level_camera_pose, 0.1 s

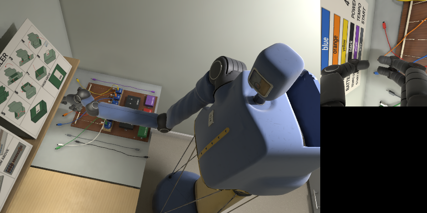R -424 1428 905, -52 82 26, 83 55 -8, 19, tips 0 -22 158, 15 20 160, -15 20 160. Base. Camera 1557, 10 83 55, 99 -12 0
R394857476448582526583555492019t500500500i500500500m500500500 B500500500

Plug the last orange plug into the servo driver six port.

R389863475465591522587540471019
